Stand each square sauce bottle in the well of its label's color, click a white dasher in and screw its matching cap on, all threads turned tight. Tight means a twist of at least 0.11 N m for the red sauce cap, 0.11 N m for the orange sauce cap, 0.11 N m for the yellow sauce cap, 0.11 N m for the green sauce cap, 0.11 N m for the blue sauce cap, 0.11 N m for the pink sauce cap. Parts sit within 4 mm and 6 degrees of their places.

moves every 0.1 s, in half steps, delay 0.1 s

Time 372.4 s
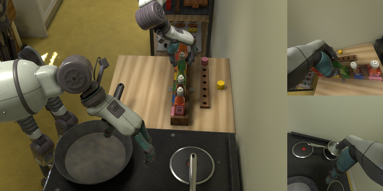C545 R480688394500600500584500445119t521486652i530630654m506630655e344647391 L527720518501600498407500463037t522471653i534413655m509413654e495639621

hold
L498500501
hold
hold
L501508498t500498500i500504500m500502500
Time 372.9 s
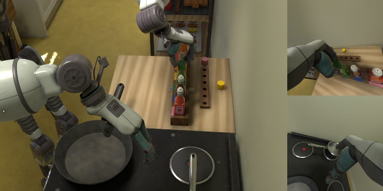C545 R480688394500600500584499445119t521486652i530630654m506630655e344646391 L526720519501600500412500452037t522471653i534413655m509413654e496639617

L500514500t500495500i500507500m500505500
L499514502
L499508502t500496500i500507499m500505500
L500504500t500496500i500501499m500505500
Lt500501500m500505500
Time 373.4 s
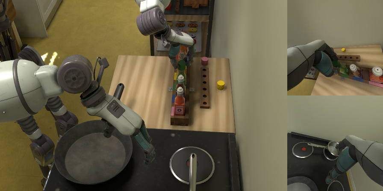C545 R480688394500600500584499445119t521486652i530630654m506630655e344646391 L526722519501600500412500452027t522466653i534419655m509418655e496640617

Lt500498499i500502499m500501499
L500502500500504500500t500491498i499507499m499503498e499492504
L500502500500530500500t501484496i499509498m499505497e495490528
L500502500500562500500t501489498i499506499m499504499
L499504504498590499500t501489497m500505498e479496594
